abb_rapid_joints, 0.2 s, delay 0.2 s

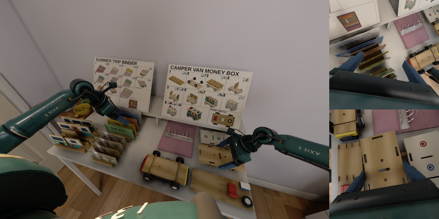R joints 75 45 -102 87 -69 49 -66, 477 -147 45, -3 51 -86, 100 7 1, 100. L joints 22 66 -14 109 -101 77 -13, 469 346 185, 38 -31 -87, -60 -80 2, 110. Torso joints 392. Base. Head 16 39. Camera 112 24 571, 75 22 -62, 28 -96 0
T_ROB_R: MoveAbsJ [75.5,44.8,-102.5,86.7,-69.3,49.5,-65.8], vmax, fine, tool0;
T_ROB_R: g_MoveTo 99.6;
T_ROB_L: MoveAbsJ [22.1,66.1,-14.5,108.8,-101.1,77.2,-12.6], vmax, fine, tool0;
T_ROB_L: g_MoveTo 110.0;
Set_torso [391.7];
Set_base [0.0,0.0,0.0];
Set_head [16.2,38.6];

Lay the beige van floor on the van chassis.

T_ROB_R: MoveAbsJ [80.0,39.0,-107.7,98.7,-80.1,41.7,-42.5], vmax, fine, tool0;
T_ROB_R: g_MoveTo 89.6;
T_ROB_L: MoveAbsJ [21.9,66.1,-14.4,108.8,-101.1,77.1,-12.7], vmax, fine, tool0;
Set_torso [392.6];
Set_base [-0.2,0.0,0.0];
Set_head [16.2,38.7];
